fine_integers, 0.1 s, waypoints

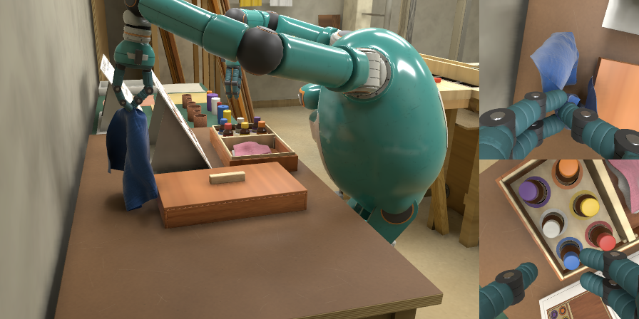R 412 -110 180, 0 -1 -100, 9 100 -1, 35, tips 0 -27 145, 12 25 146, -12 26 146. L 580 391 251, 17 5 -98, -83 -53 -17, 0, tips 0 8 145, 12 -2 147, -12 -2 145. Base. Camera 166 1400 502, 14 -93 -34, -99 -15 0
41185,-10974,18019,1388,31378,-146,3546,0,-2714,14528,1151,2518,14619,-1151,2565,14623,58013,39144,25080,-26396,14477,-1996,0,0,763,14514,1152,-158,14702,-1151,-218,14522,0,0,0

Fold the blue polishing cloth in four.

41163,-11033,18042,1388,31376,-149,3512,0,-2710,14570,1152,2553,14627,-1151,2627,14629,56601,39073,27762,-26696,14635,-1443,0,0,-1767,13026,1152,1897,13551,-1152,1461,13601,16,-4,-7
